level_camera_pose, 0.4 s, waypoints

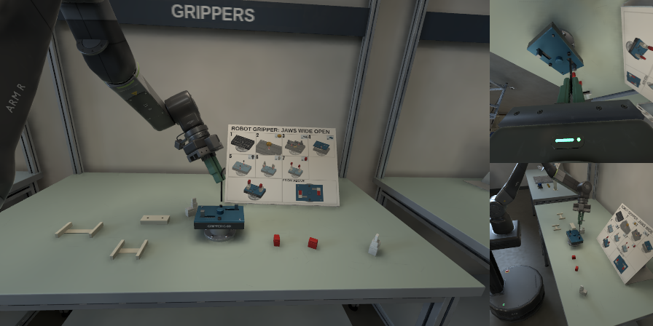R -64 241 584, 48 84 -25, 45 0 89, 5. Base. Camera 396, 1 32 95, 100 -4 0
R484560396548584475545500589005 B500500500

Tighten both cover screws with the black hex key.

R484560395552584486526500596000
